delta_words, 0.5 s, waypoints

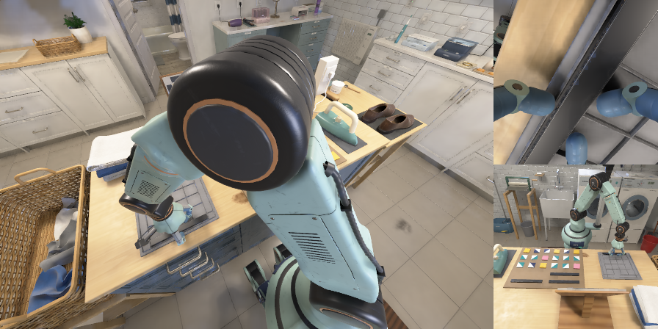R -232 589 173, 0 100 -1, -46 1 89, 37, tips 0 -27 133, 23 14 132, -22 14 132. Base. Camera 601, 0 79 61, 100 0 0

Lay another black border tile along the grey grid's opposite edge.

R right 4 up 24 away 8 open 1t500499500i500500500m500500500
